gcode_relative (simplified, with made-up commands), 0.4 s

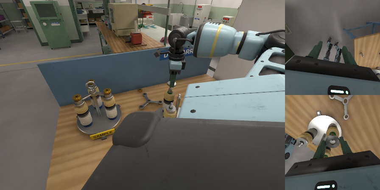R 212 -633 238, 0 0 -100, 28 -96 0, 45. L 398 253 317, 0 1 -100, 31 -95 -1, 64. Base. Head -66 38. Camera 124 -79 576, 32 -72 -61, -91 -41 0

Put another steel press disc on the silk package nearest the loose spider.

T1 G91 G1 X0.8 Y-0.3 Z-7.8 A0.0 B0.0 C0.0 S35.0
